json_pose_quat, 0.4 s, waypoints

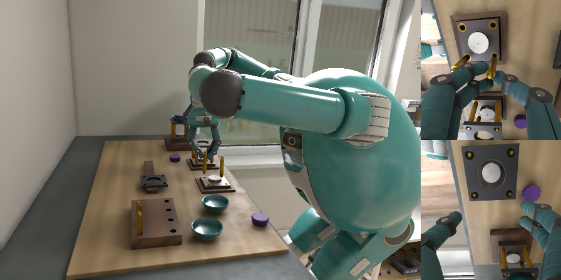R 395 -232 138, 0 0 -100, 99 10 0, 79, tips 0 -49 145, 12 47 147, -12 47 147. L 405 -36 106, -9 1 -100, 100 -3 -9, 1, tips 0 11 145, 12 -11 147, -12 -3 145. Base. Camera 527 839 407, -15 -95 -28, -99 14 5
{"right": {"position": [0.395, -0.232, 0.138], "rotation": [0.003, -0.669, -0.743, 0.000], "gripper": 0.079, "thumb": [0.000, -0.049, 0.145], "index": [0.012, 0.047, 0.147], "middle": [-0.012, 0.047, 0.147]}, "left": {"position": [0.405, -0.036, 0.106], "rotation": [0.034, -0.716, -0.696, 0.030], "gripper": 0.001, "thumb": [0.000, 0.011, 0.145], "index": [0.012, -0.011, 0.147], "middle": [-0.012, -0.003, 0.145]}, "base": [0.000, 0.000, 0.000]}

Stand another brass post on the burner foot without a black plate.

{"left": {"position": [0.406, -0.036, 0.100], "rotation": [0.054, -0.715, -0.696, 0.022], "gripper": 0.000, "thumb": [0.000, 0.007, 0.143], "index": [0.012, -0.005, 0.145], "middle": [-0.012, -0.004, 0.144]}}
